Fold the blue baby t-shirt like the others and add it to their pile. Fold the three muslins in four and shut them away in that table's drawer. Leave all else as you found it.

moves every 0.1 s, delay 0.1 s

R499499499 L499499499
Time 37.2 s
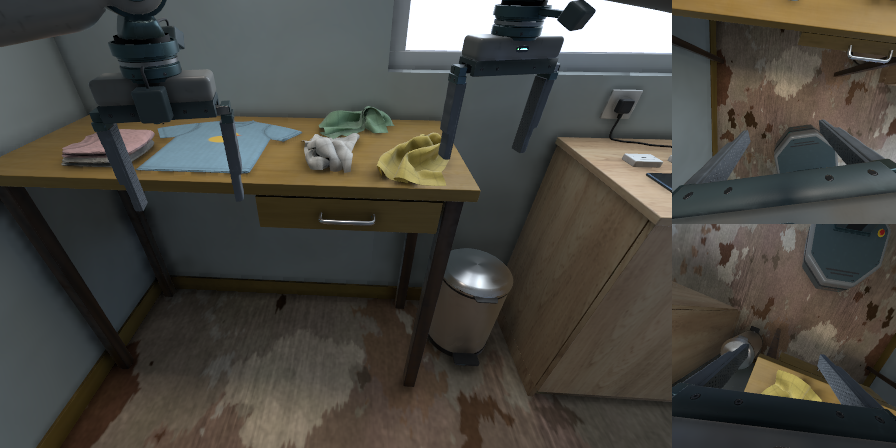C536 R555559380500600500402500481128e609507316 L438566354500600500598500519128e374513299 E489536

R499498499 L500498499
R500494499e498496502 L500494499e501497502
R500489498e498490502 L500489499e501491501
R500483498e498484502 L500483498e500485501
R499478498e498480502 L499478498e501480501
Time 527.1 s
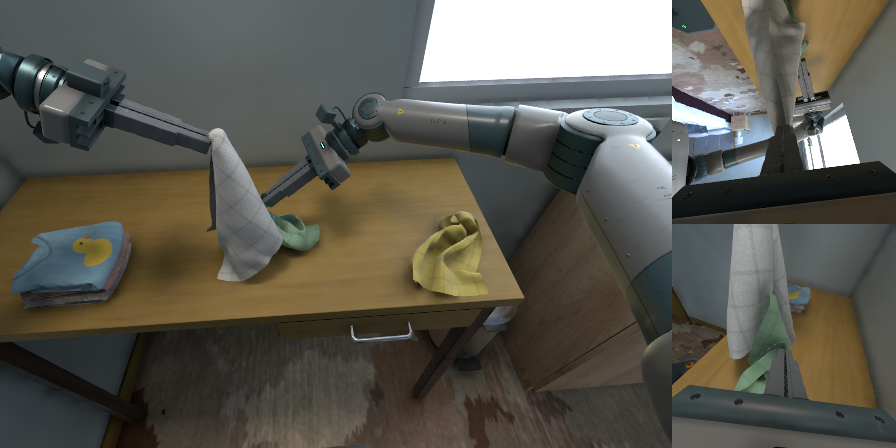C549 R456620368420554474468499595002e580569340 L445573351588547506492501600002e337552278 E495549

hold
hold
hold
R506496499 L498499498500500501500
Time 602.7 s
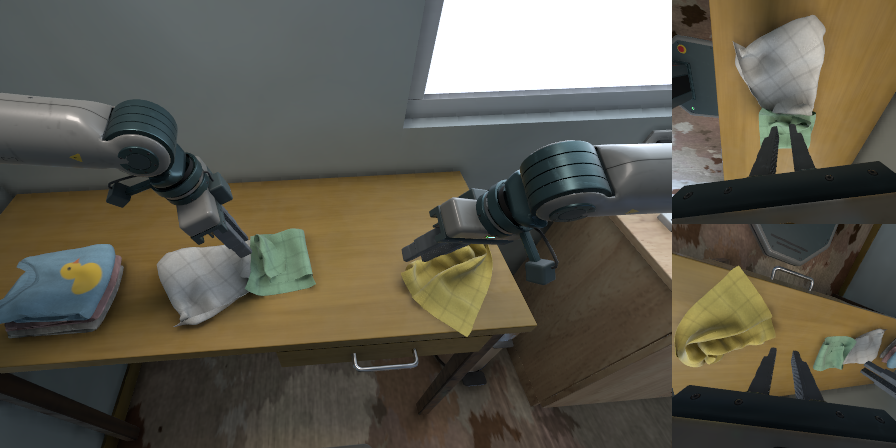C549 R526619334461588527409466477028e636551303 L449623341523597513461497592020e356536304 E495549

L497505494493483488500
L496505495492483487500
L497505494492483487500
L497504495492482487500e483514481
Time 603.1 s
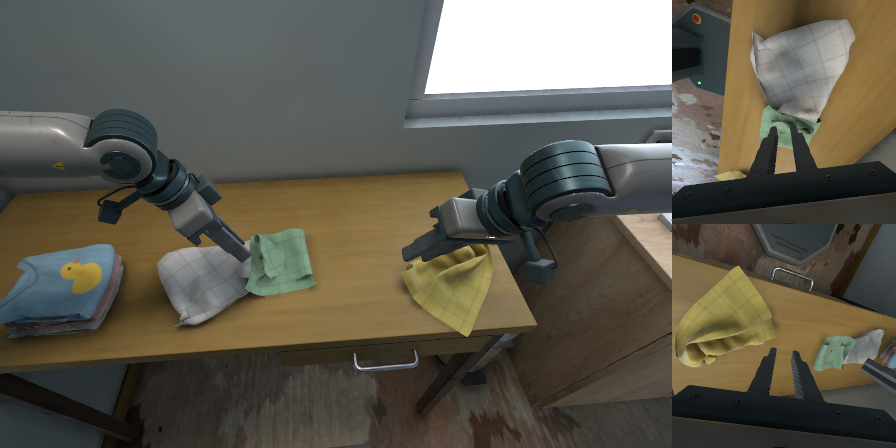C549 R526619334461588527409466477028e636551303 L448625339533594510445511583023e350542298 E495549

L497505494492482488503
L496505495492482488500
L496505494492483487500
L497504495492482487500
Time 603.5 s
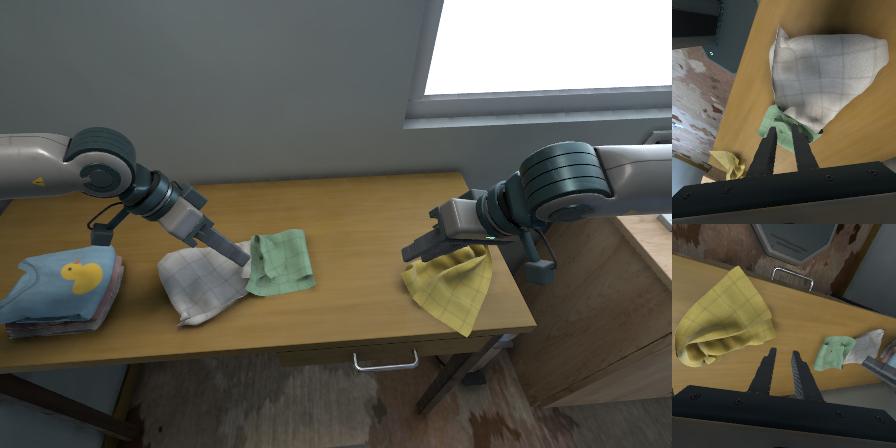C549 R526620334461588527409466477028e636552303 L447627338545589509431527567026e345547291 E495549

L497505494492482487503
L497505495492482487500
L497505494492483487500
L497504495492484488500
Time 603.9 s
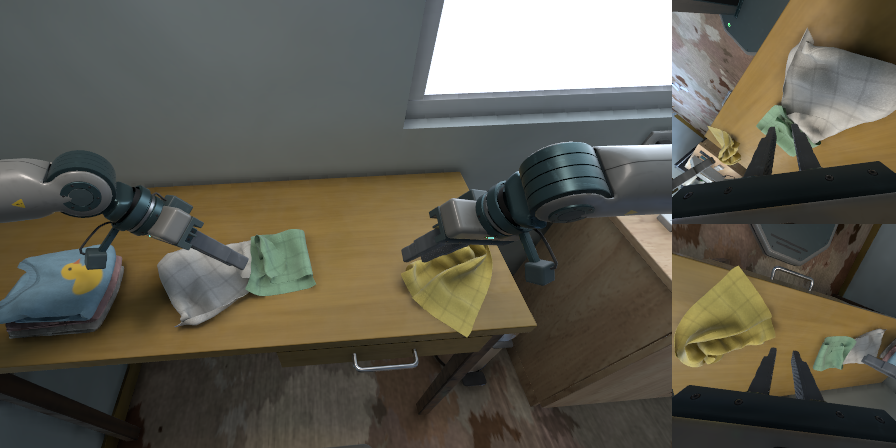C549 R526620334461588527409466477028e636552303 L446629336556582512424544548029e339552284 E495549

L498504495493485489500
L498503496494487491500
L499502497496490493500
L499501498497494496500
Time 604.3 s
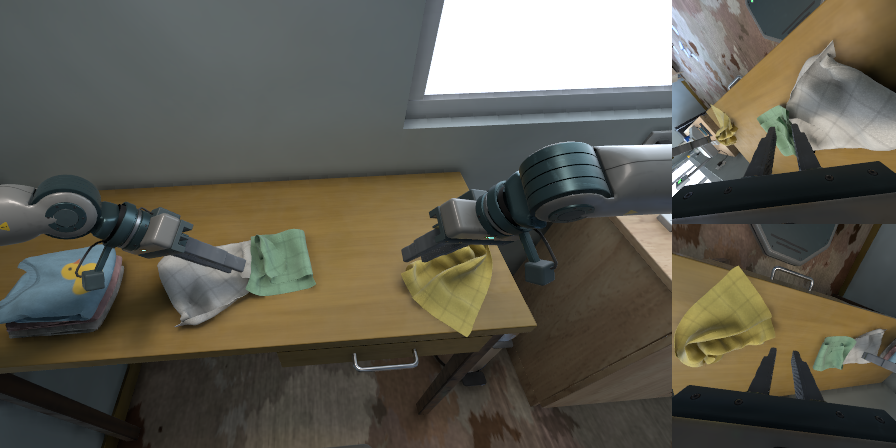C549 R526620334461588527409466477028e636552303 L445631335564576516424558530029e336556277 E495549

L500500498499497498500
hold
hold
hold
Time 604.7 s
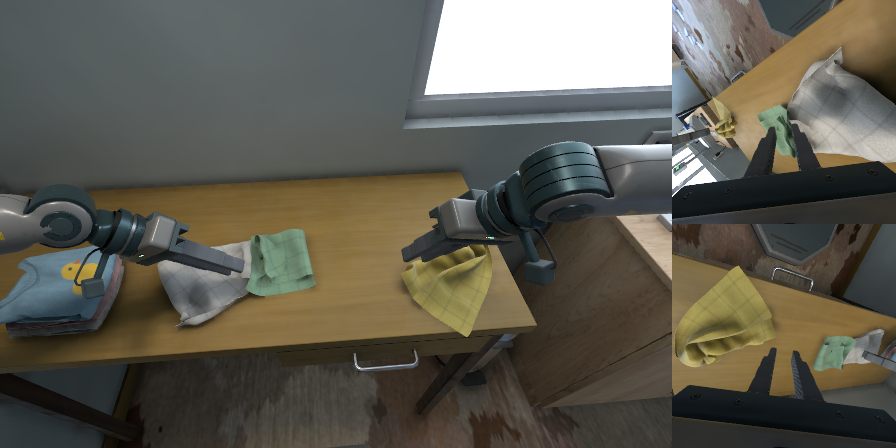C549 R526620334461588527409466477028e636552303 L445631335566573517425561524029e335557275 E495549

hold
hold
hold
L501500499
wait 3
L503496503500502503500e504492511
L505492507500504506493
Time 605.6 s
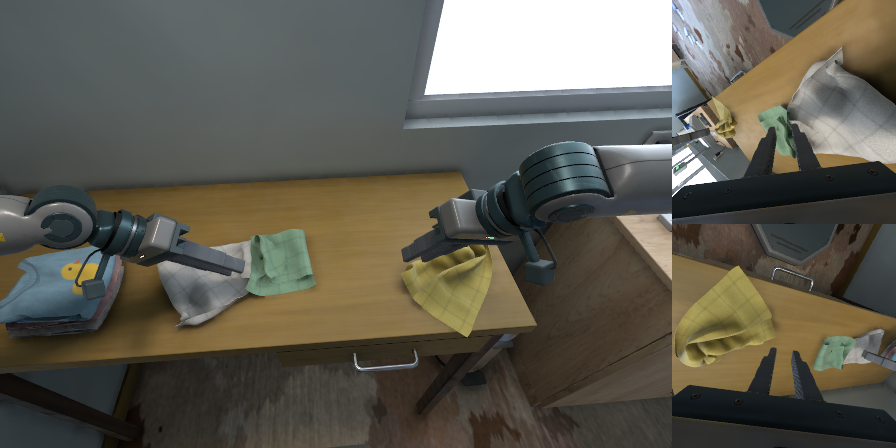C549 R526620334461588527409466477028e636552303 L445631335566574517425561524029e335557275 E495549

L509487512501506511500
L512485516501508515495
L514486519502509518500
L514487520502510519494
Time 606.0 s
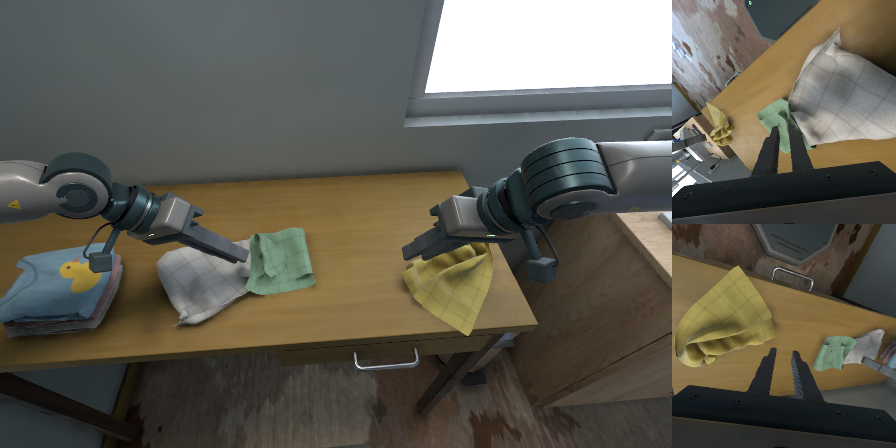C549 R526618334461588527409466477028e636551303 L448626339557581513420551531017e339551284 E495549

L515490520502511520500
L516492521502511520500
L517496522501511520500
L518499523499512519496
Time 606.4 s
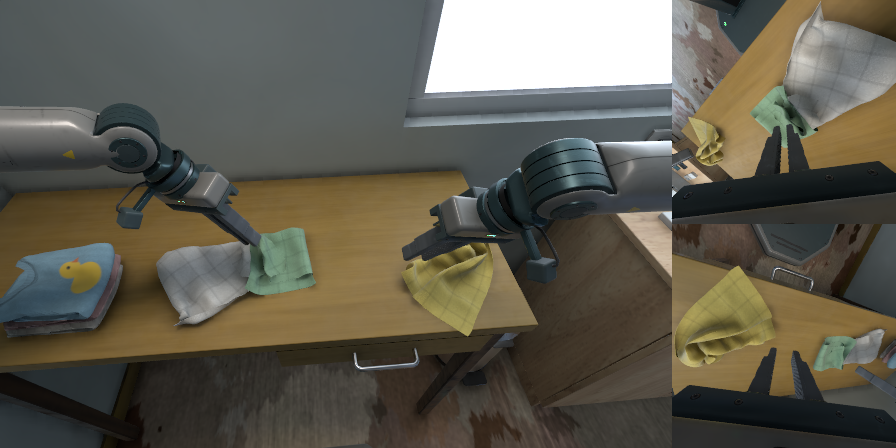C549 R526618334461588527409466478028e636551303 L453623347538592509415531542011e352542300 E495549

L520503523498513518500
L521506523498513518495
L520510521498513518500e564489540
L517513519498513517500
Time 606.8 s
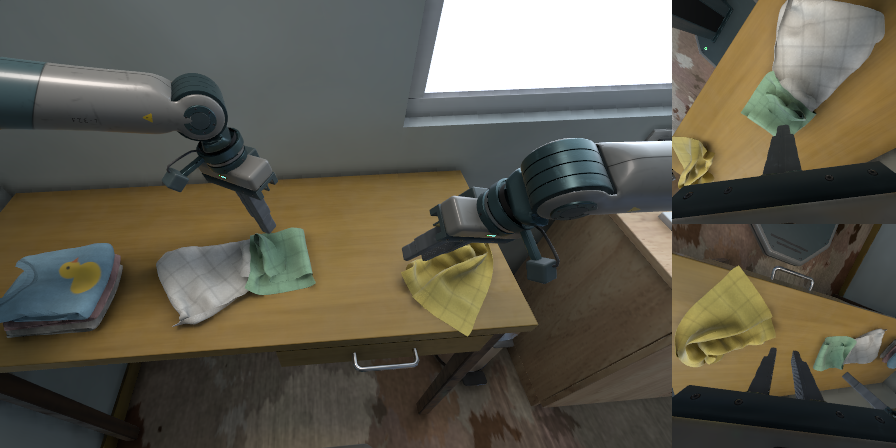C549 R526619334461588527409466478028e636551303 L460625355518598502417514555000e371536316 E495549

L511520514499511515500
L506526510499508511500
L500532505
L498532502
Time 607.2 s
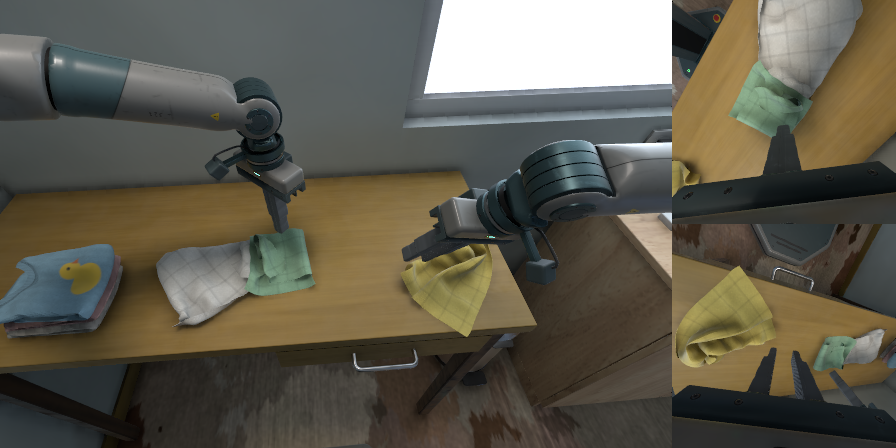C549 R526619334461588527409466478028e636551303 L463633360501600499423502564000e389536325 E495549

L496523500
L494513498501500500500
L492504496
L491502494
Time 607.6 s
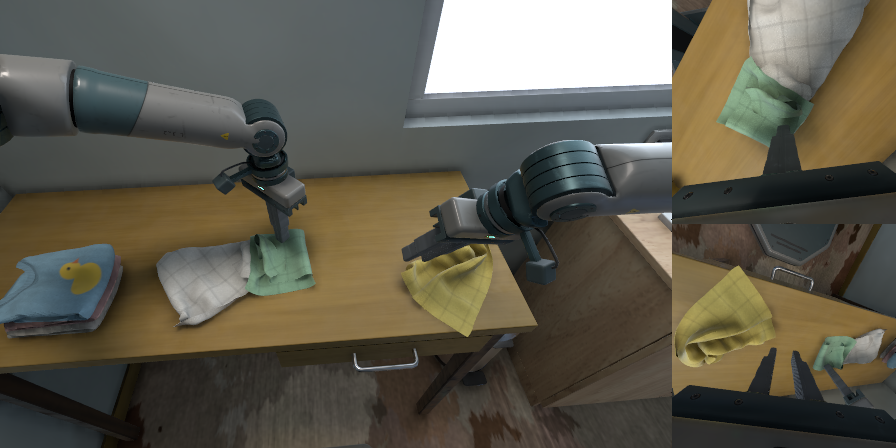C549 R526619334461588527409466477028e636551303 L462641360500600499424501565000e391541327 E495549

L489501493
L488501492
L487501491
L487501490
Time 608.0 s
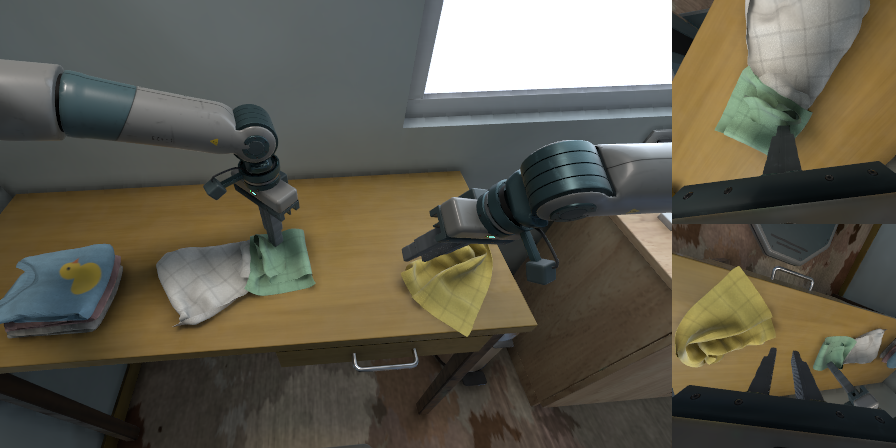C549 R526619334461588527409466477028e636551303 L459641358500600499424501565000e387541326 E495549

L487501490
L486501489
L487501488
L487501487e489497494
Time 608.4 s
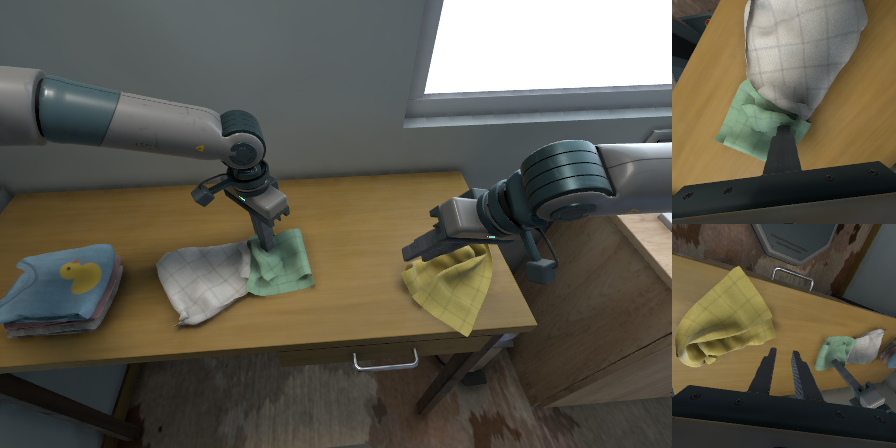C549 R526619334461588527409466477028e636551303 L455642355501600499424501565000e383541324 E495549

L488501487
L490501487
L493500486
L496500485
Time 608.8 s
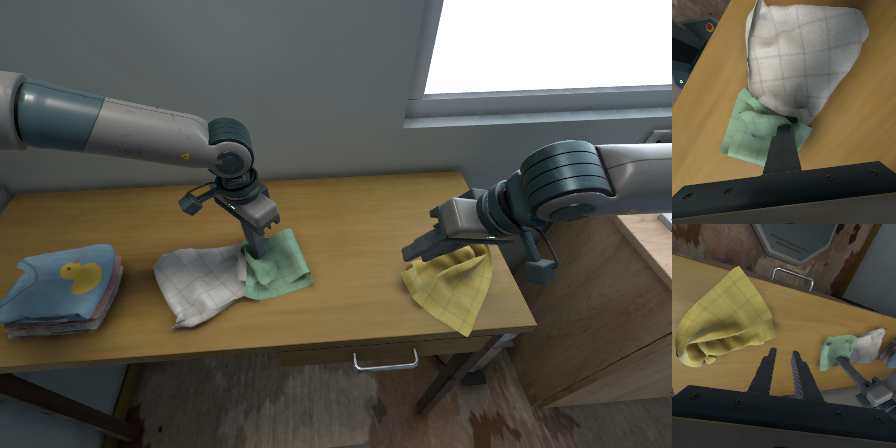C549 R526619334461588527409466477028e636551303 L451643351501600500424501565000e379541321 E495549

L498500484
L499500483
L498499483
L498499483
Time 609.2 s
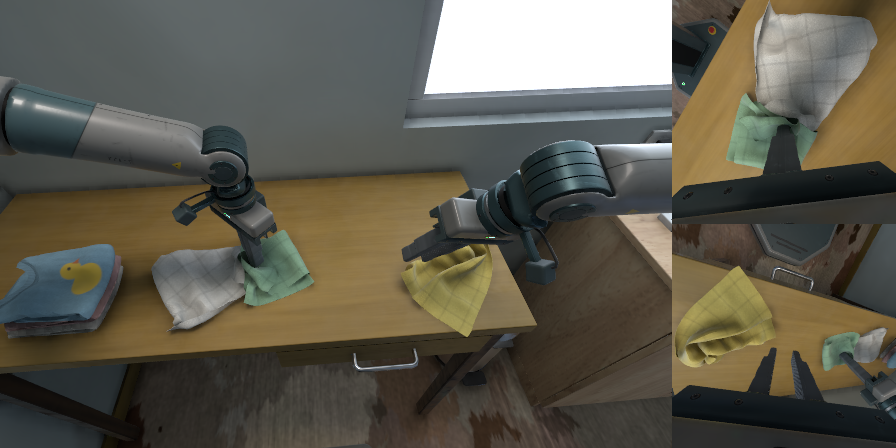C549 R526619334461588527409466477028e636551303 L450643346501600500424501565000e377540320 E495549

L498499483
L498499484
L498499485
L498499487
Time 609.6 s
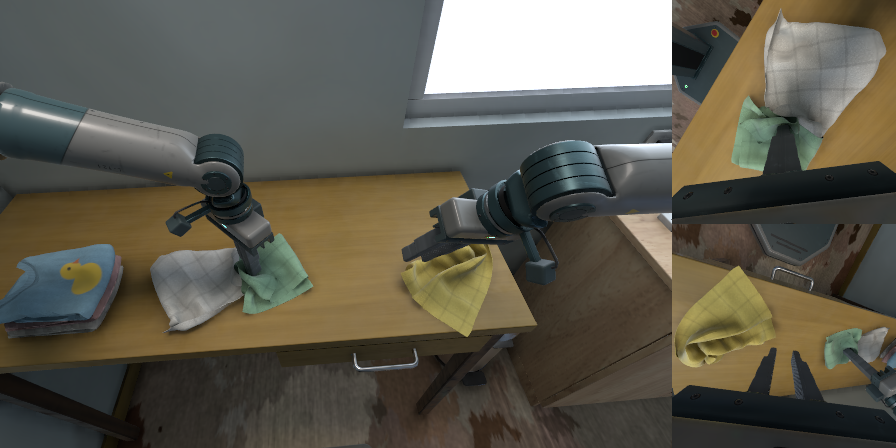C549 R526619334461588527409466477028e636551303 L450643340501600500424501565000e375540319 E495549

L498499488
L498497490500500500510
L496488490500500500507
L493478490e491484492
